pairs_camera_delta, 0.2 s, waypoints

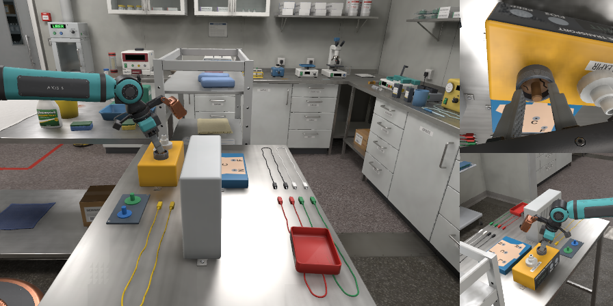R -247 -19 1077, 32 80 50, -44 -34 83, 30. Base. Camera 1398, 2 -93 -38

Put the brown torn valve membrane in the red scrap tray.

position x=+0 y=-6 z=-2 grip=-21
